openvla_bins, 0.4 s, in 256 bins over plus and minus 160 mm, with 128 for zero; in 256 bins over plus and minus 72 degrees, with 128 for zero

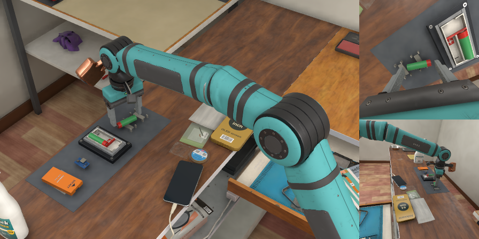R -162 -11 1438, 1 73 68, -81 41 -43, 78. Camera 1772, -1 -73 -68

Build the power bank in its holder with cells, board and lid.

128 132 132 128 128 128 180
